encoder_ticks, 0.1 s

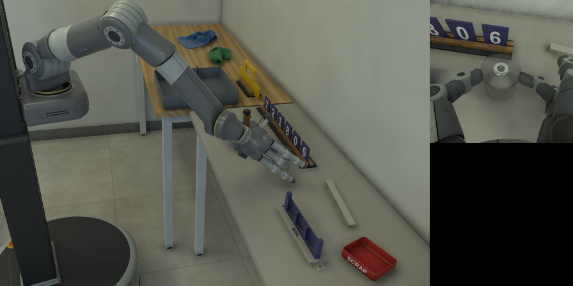R joints 60 59 25 92 104 23 -71, 723 -406 53, 82 -4 -57, -6 -100 0, 54, tips 0 -41 167, 30 100 175, 0 36 167, -30 100 175. Torso joints 745. Base. Camera -16 -1429 829, 37 78 -51, 91 -41 4
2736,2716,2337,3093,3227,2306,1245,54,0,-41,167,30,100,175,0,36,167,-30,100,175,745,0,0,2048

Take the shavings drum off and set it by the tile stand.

2736,2715,2337,3093,3227,2306,1245,56,0,-43,171,30,99,175,0,38,172,-30,99,175,745,0,0,2048
